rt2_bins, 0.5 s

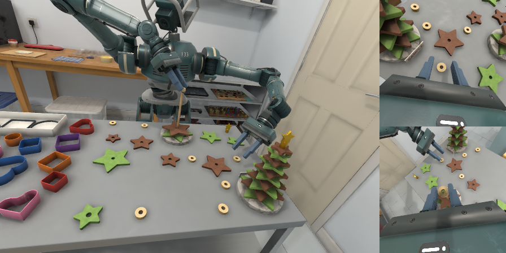R 423 16 1015, 40 58 -70, 82 -57 0, 26. L 571 231 847, 30 -65 -70, -91 -41 0, 42. Base. Camera 1021 -86 1205, -84 22 -50, 17 98 15

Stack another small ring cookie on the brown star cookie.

0 128 129 108 128 128 128 201 128 128 128 128 128 128 164 128 128 128
